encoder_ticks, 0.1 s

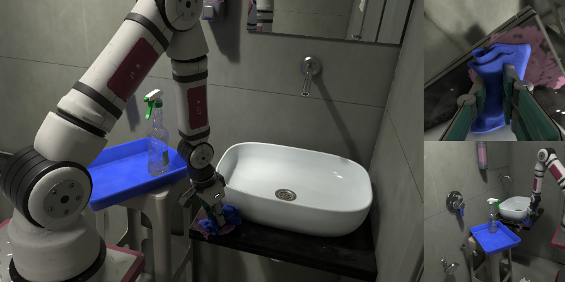R joints 26 38 0 135 15 -13 -4, 696 -206 746, 27 -20 -94, 60 80 0, 18. Torso joints 338. Camera -118 -404 1382, 87 24 -43, 29 -96 5
2347,2486,2048,3581,2216,1899,1999,18,338

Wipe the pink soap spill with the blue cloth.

2265,2493,2007,3585,2317,1870,2047,10,338
